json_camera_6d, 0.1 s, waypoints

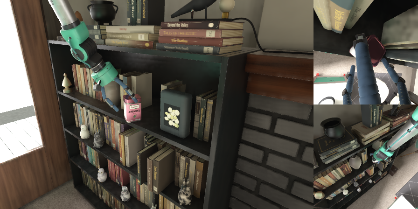R -139 -14 936, 52 70 49, 77 -63 10, 110. Camera 715, 1 -93 -36
{"arm": {"position": [-0.139, -0.014, 0.936], "rotation": [-0.378, -0.328, 0.866, 0.768, -0.633, 0.095], "gripper": 0.110}}

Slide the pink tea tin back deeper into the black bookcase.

{"arm": {"position": [-0.144, -0.017, 0.932], "rotation": [-0.378, -0.328, 0.866, 0.769, -0.632, 0.096], "gripper": 0.110}}
